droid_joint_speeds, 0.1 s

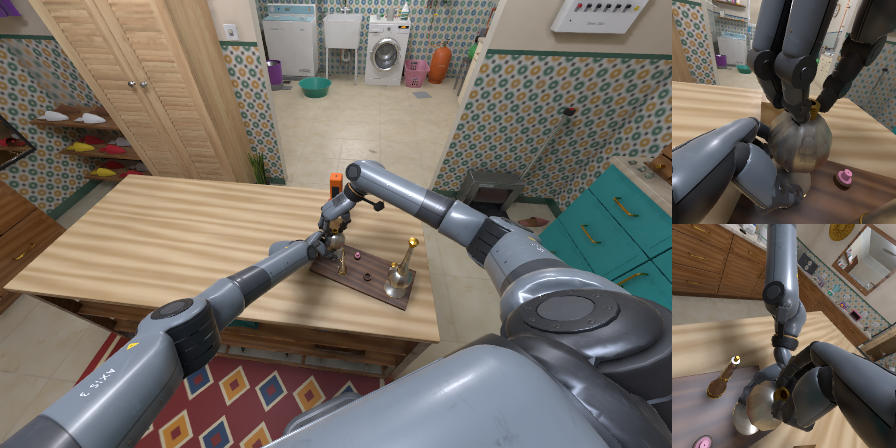R joints 35 47 -36 83 90 -70 -63, 579 -206 138, 1 0 -100, 9 100 0, 17, tips 16 29 123, 25 63 124, 6 63 123, -14 42 56. L joints 55 -2 -80 36 93 -12 27, 583 -197 28, -24 -64 -73, -95 29 6, 25, tips 20 -18 124, 26 -75 125, 6 -44 70, -13 -41 62. Torso joints 782. Base. Camera 117 -27 738, 61 -24 -75, -37 -93 0

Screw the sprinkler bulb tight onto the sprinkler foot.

[0.76, -0.55, -0.33, -1.23, 0.18, -1.20, -1.94, 0.81, 0.000, 0.000, 0.000, 0.001, 0.013, 0.001, 0.000, 0.000, 0.000, -0.001, -0.005, 0.025, 0.00, 0.03, -0.07, 0.06, -0.03, 0.03, 0.10, 0.89, 0.000, 0.000, 0.000, 0.000, 0.000, 0.000, 0.000, 0.000, 0.000, 0.000, 0.000, 0.000, 0.000, 0.000, 0.000, 0.00]
